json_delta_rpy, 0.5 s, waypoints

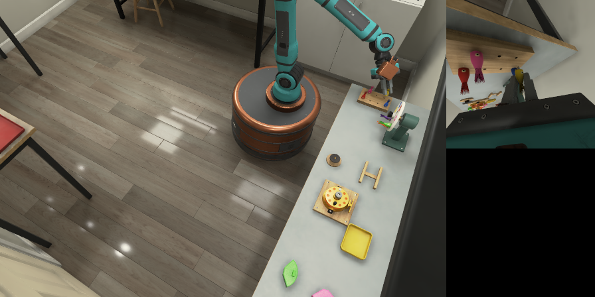R 561 -142 868, 51 -51 -69, 78 61 13, 14. Base. Camera 330 -1342 1952, -26 46 -85, 89 45 -3

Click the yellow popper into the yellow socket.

{"arm": {"position": {"x": -13.6, "y": -59.0, "z": 40.5}, "rotation": {"roll": 41.7, "pitch": -11.6, "yaw": -42.0}, "grip": 0.00}}
